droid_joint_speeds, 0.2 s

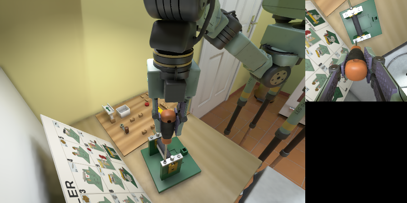R joints 9 123 -96 52 -60 105 149, 797 204 283, 0 0 -100, -97 24 0, 31. Torso joints 586. Base. Camera 895 415 532, -22 -75 -62, -96 30 -1

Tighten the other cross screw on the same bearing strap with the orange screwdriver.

[0.01, 0.00, 0.00, 0.02, 0.00, -0.01, 0.02, 1.00, 0.000, 0.000, 0.000, 0.00]
